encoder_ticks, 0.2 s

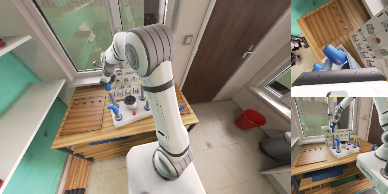R joints -26 22 99 17 45 -50, 559 296 320, 14 30 -94, 91 -42 0, 41. Torso joints 521. Base. Head -12 49. Camera 0 135 790, 65 -13 -75, -20 -98 0
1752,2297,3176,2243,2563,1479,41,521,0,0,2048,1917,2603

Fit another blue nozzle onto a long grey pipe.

1752,2302,3179,2244,2554,1481,29,521,0,0,2048,1917,2603
